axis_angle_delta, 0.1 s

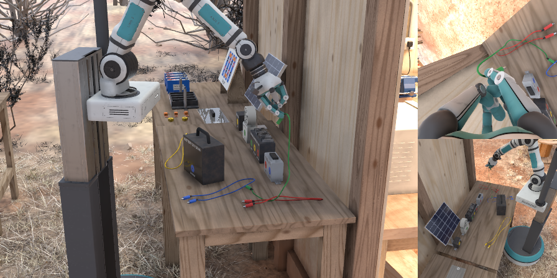R 671 -92 358, 52 -13 -84, -19 95 -26, 30, tips 0 31 92, 8 -7 149, 3 10 149, -16 22 108, 14 4 109. Base. Camera 674 -1905 897, -14 93 -33, 99 14 -1

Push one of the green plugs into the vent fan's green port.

position: 0.3 -0.8 5.8; rotation: -0.76 -0.21 0.62 9.7; gripper: 1.5; thumb: 0.0 -0.4 0.9; index: -0.1 0.4 -0.2; middle: 0.0 -0.4 -0.2; ring: 0.0 0.0 0.0; little: 0.6 0.2 -1.5
